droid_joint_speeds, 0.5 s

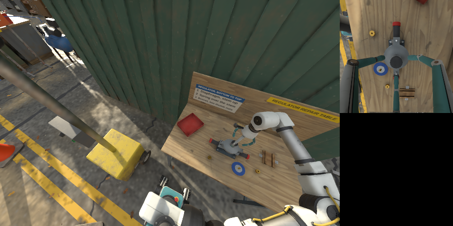R joints 122 51 -107 84 -74 96 -117, 575 -274 178, -1 0 -100, 85 -53 -1, 77, tips 0 -45 199, 39 23 199, -39 22 199. Torso joints 290. Base. Camera 118 23 945, 52 25 -82, 42 -91 -1

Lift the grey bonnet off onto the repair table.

[-0.06, 0.02, -0.01, 0.03, -0.03, -0.07, 0.01, 0.65, 0.000, 0.019, -0.001, -0.017, -0.011, 0.000, 0.018, -0.011, 0.000, 0.000, 0.000, 0.000, 0.000]
